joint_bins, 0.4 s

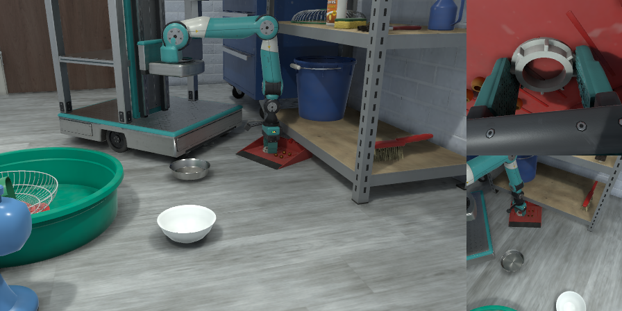R joints -28 79 102 0 -1 -11, 563 81 18, 0 0 -100, -64 77 0, 59. Torso joints 85. Camera 1276 -1507 607, -46 82 -34, 87 49 0

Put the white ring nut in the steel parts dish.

129 123 134 128 127 127 122 128
